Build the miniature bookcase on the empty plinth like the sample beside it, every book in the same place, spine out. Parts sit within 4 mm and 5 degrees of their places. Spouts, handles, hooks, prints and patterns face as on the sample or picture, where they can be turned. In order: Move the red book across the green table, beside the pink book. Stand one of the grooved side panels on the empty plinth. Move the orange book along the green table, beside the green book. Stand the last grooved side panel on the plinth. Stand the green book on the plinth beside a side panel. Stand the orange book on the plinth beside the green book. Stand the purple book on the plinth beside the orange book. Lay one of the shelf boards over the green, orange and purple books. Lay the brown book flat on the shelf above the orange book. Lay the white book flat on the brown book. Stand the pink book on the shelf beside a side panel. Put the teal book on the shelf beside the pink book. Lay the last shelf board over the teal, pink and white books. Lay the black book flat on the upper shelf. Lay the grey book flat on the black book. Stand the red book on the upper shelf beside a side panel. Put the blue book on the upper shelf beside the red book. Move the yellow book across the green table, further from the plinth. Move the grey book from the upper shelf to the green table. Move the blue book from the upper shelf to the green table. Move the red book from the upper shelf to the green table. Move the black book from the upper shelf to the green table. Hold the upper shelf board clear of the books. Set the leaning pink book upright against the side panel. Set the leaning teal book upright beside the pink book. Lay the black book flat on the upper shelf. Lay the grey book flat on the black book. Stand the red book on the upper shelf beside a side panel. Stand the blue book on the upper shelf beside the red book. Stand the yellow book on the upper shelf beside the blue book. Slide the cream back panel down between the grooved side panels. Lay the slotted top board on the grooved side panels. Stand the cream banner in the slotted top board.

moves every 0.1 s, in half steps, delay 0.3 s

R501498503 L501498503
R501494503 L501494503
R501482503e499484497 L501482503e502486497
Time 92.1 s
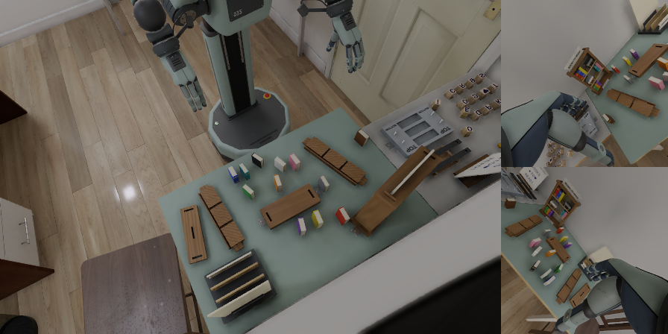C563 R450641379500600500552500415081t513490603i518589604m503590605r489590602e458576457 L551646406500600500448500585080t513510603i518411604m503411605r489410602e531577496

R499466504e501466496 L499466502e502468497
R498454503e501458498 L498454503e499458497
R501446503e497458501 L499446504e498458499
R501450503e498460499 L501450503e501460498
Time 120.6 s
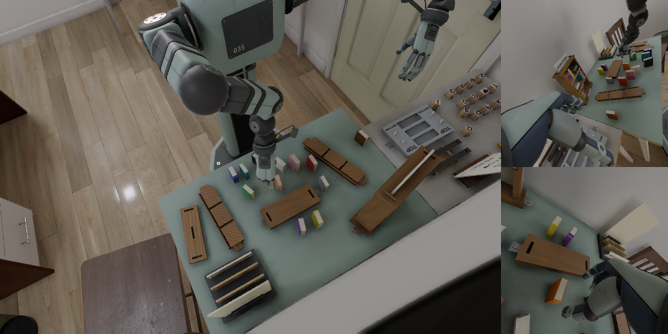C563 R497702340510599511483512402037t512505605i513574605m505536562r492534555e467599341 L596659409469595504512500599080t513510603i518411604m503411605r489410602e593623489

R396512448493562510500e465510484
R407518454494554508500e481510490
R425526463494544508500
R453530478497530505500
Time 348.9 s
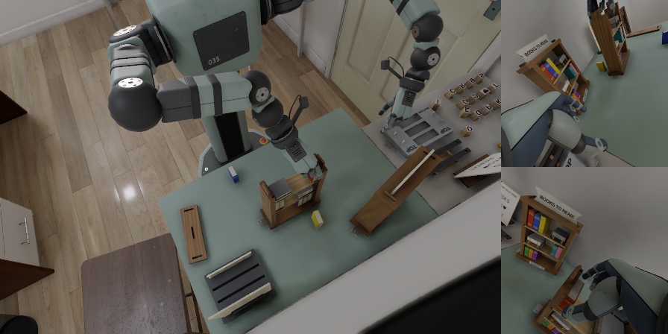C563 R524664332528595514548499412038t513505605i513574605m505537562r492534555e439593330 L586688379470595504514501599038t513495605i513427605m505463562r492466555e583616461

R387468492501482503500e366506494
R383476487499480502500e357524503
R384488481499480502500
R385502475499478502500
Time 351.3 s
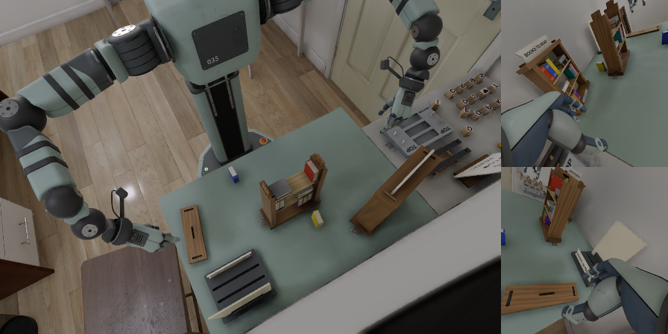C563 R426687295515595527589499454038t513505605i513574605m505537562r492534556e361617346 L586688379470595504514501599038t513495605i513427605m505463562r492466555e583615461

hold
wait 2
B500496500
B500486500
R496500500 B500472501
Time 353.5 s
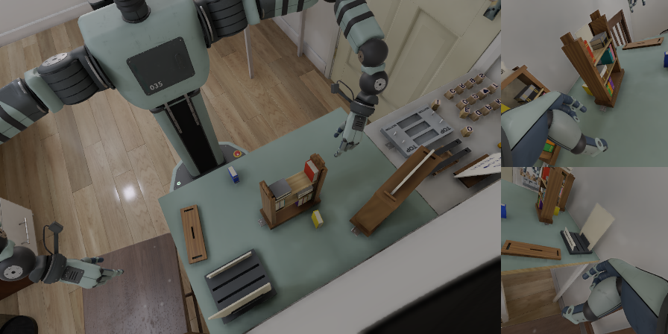C563 R390687275514595527589499455038t513505605i513574605m505537562r492534556e324617324 L549688361470595503513501599038t513495605i513427605m505463562r492466555e545615442

hold
hold
R499498502e500506500 L499496502e500506500
Re499514502 Le500514500
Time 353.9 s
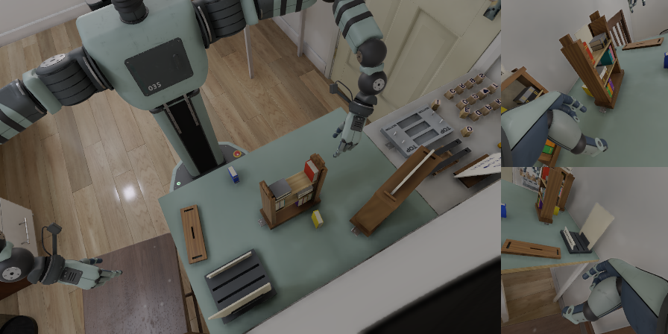C563 R389687274514595527589499455038t513505605i513574605m505537562r492534556e324617324 L548687360470595503513501599038t513495605i513427605m505463562r492466555e545615442

R499496502e499520502 Le498522504
Re499524502 Le498524504
Re499528502 Le498528504
Re499530502 Le499530502
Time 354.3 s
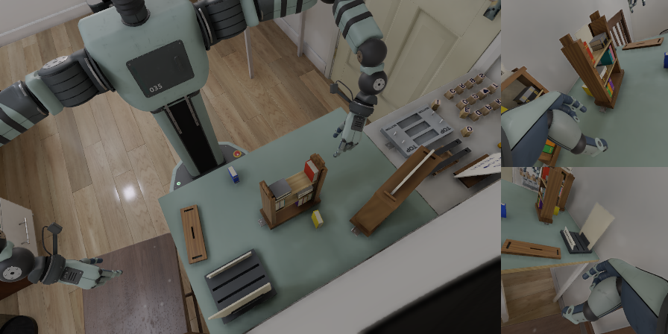C563 R390687275514595527589499455038t513505605i513574605m505537562r492534556e324618325 L548687360470595503513501599038t513495605i513427605m505463562r492466555e544617443

Re500530500 Le499532502
Re501528498 Le500528500
R500500500e501524498 Le500524500
R497502501e501520498 L499500502e501520498
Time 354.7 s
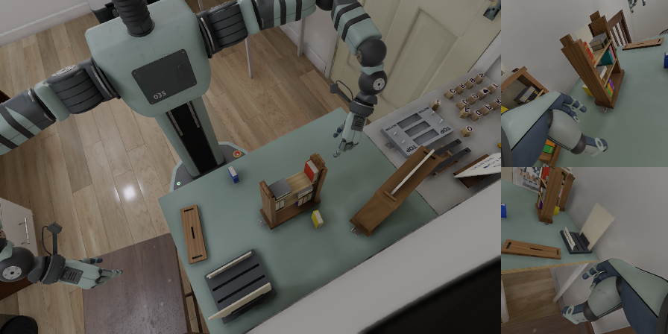C563 R390687275514595527589499455038t513505605i513574605m505537562r492534556e323624326 L548687360470595503512501599038t513495605i513427605m505463562r492466555e544623444

Re501514498 Le501514498
L499500502
hold
hold
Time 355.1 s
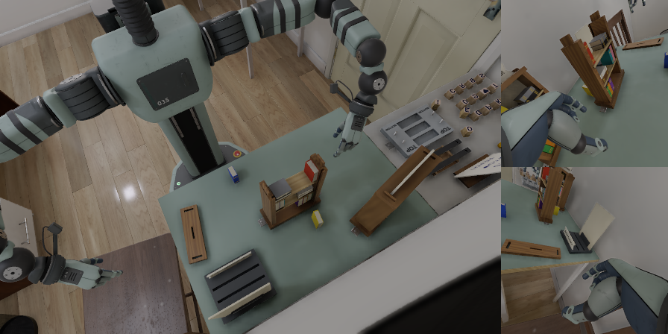C563 R390687275514595527589499455038t513505605i513574605m505537562r492534556e323630326 L548687360470595503512501599038t513495605i513427605m505463562r492466555e544629444

hold
L490500502498506499500
L478502502495514497500
L462504503489526494500
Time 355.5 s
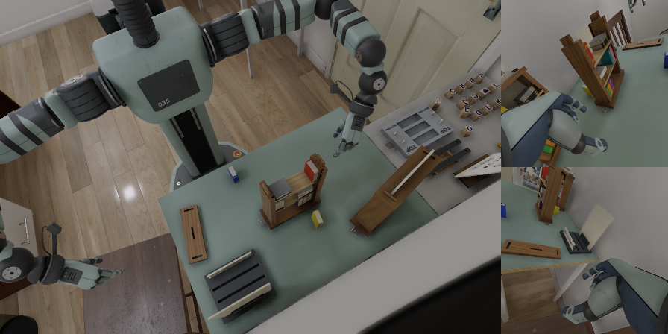C563 R390687275514595527589499455038t513505605i513574605m505537562r492534556e323631326 L548687360470595503513501599038t513495605i513427605m505463562r492466555e544630444

L444504502484538492500
L428506503478550491500
L417508503476558490500
L410508502474562489500
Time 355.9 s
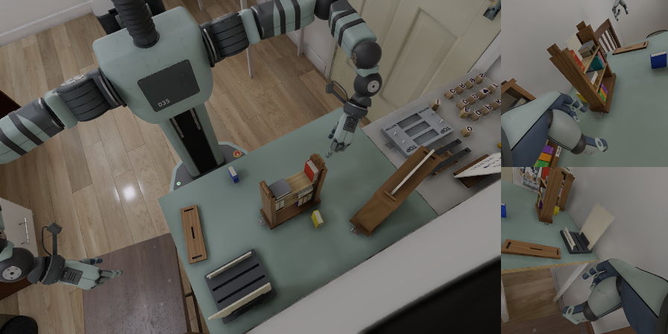C563 R390687275514595527589499455038t513505605i513574605m505537562r492534556e323631326 L544688360472596502524504597038t513495605i513427605m505463562r492466555e544630445

L411508501474564489500
L413510502473566490500
L413510502473566490500
L416510501471564491500
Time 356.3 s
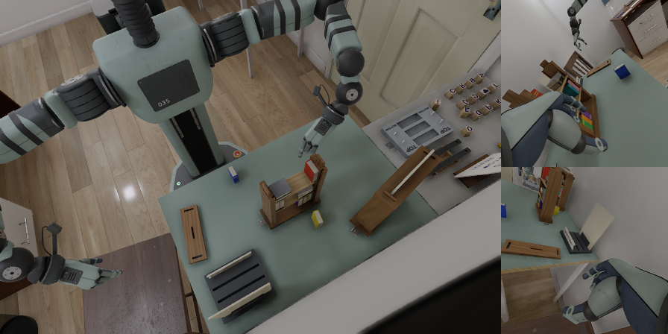C563 R390687275514595527589499455038t513505605i513574605m505537562r492534556e323631326 L527690360480598495562516577038t513495605i513427605m505463562r492466555e544631445

L419510500472564492500
L422510497472564492500
L423510496472564494500
L426510495472564497500
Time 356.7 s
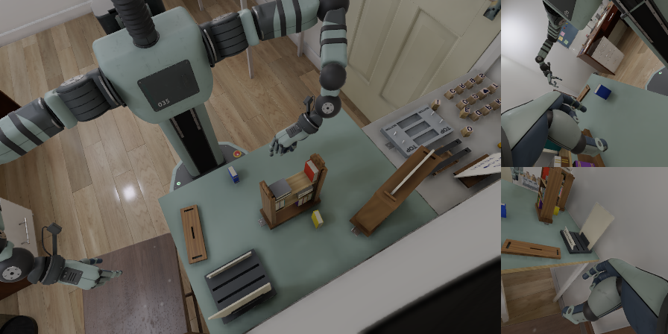C563 R390687275514595527589499455038t513505605i513574605m505537562r492534556e323631326 L506692360482597482594522527038t513495605i513427605m505463562r492466555e545628437

L430510495473566499500
L436512493472566501500e486486411
L440510489472562501500e479482412
R501498503 L451508490478550502500e460442409
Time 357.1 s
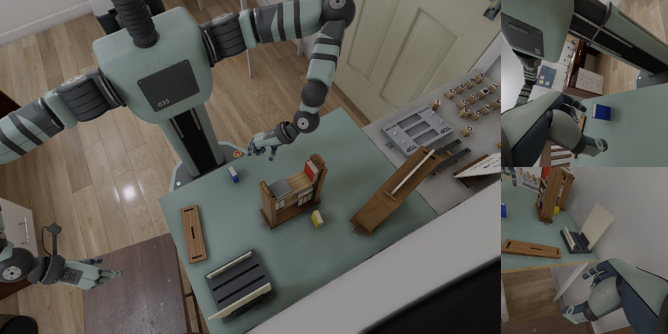C563 R389687275514595527589499455038t513505605i513574605m505537562r492534556e323631326 L491694358477594473596519481038t513495605i513427605m505463562r492466555e546623421

L465506493483540502500e439412406
L473506495486534501500e424414412
L472508494486532501500e410430409
L467518494484536501500e386446395
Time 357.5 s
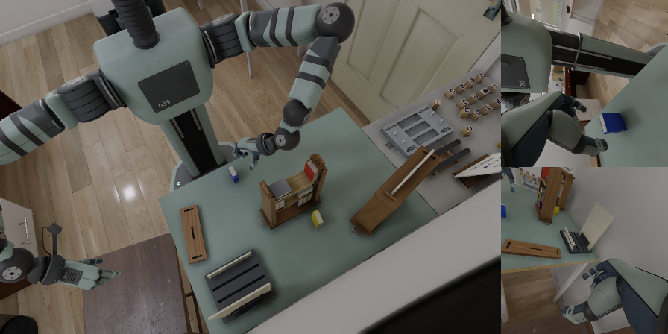C563 R390687274514595527589499455038t513505605i513574605m505537562r492534556e323631326 L476697355461587470575511434038t513495605i513427605m505463562r492466555e540615401

L467528494484538501500e372472392
L478530495490526502500e410502423
L491524500495510502500e456516459
L500514504
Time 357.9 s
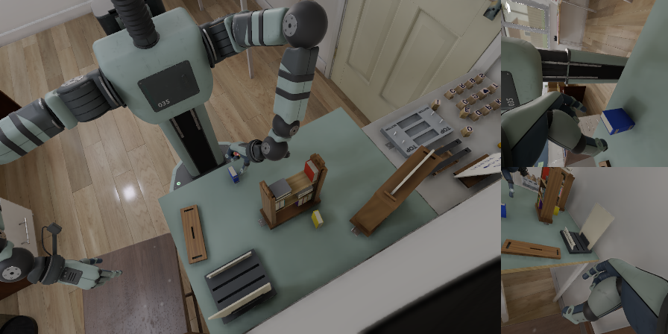C563 R390687275514595527589499455038t513505605i513574605m505537562r492534556e323631326 L470699354454584472557503418038t513495605i513427605m505463562r492466555e519599380

hold
hold
hold
L499500502500502500500
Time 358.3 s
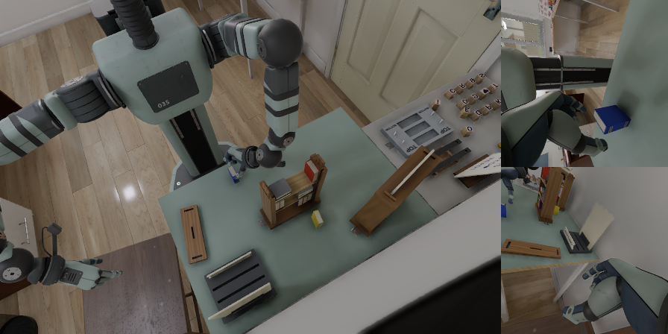C563 R390687275514595527589499455038t513505605i513574605m505537562r492534556e323631326 L468704353451583473547499412038t513495605i513427605m505463562r492466555e506600369

hold
hold
hold
hold
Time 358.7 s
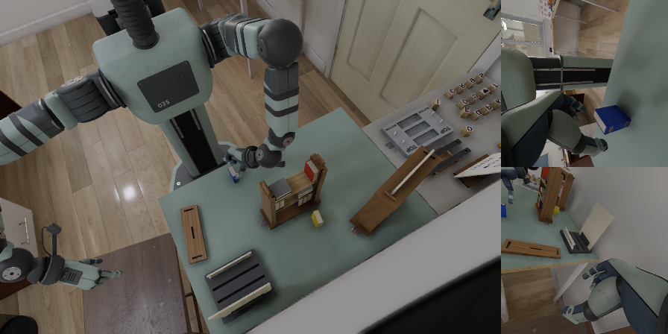C563 R389687274514595527589499455038t513505605i513574605m505537562r492534556e323631326 L467704353450583473546499411038t513495605i513427605m505463562r492466555e506600369

hold
L503500504
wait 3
L501506503e495508493
L501514503e491514486
